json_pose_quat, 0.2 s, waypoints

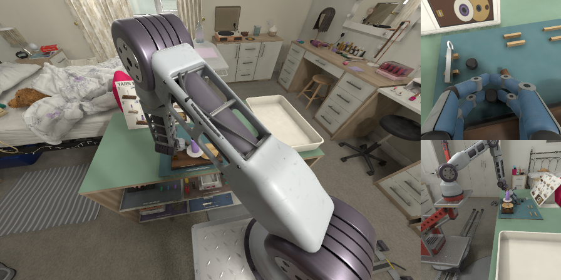R 798 260 815, 65 -11 -75, -18 -98 0, 0, tips 18 -7 142, 18 4 140, -18 18 146, -18 -17 145. Base. Head -10 49. Camera 248 176 1456, 65 -11 -75, -17 -98 0
{"arm": {"position": [0.798, 0.260, 0.815], "rotation": [0.030, 0.933, -0.083, 0.350], "gripper": 0.000, "thumb": [0.018, -0.007, 0.142], "index": [0.018, 0.004, 0.140], "middle": [-0.018, 0.018, 0.146], "ring": [-0.018, -0.017, 0.145]}, "base": [0.000, 0.000, 0.000], "head": [-0.176, 0.855]}

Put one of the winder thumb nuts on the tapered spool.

{"arm": {"position": [0.798, 0.260, 0.821], "gripper": 0.015, "thumb": [0.018, -0.017, 0.145], "index": [0.018, 0.016, 0.145], "middle": [-0.018, 0.014, 0.145], "ring": [-0.018, -0.014, 0.145]}, "head": [-0.176, 0.857]}
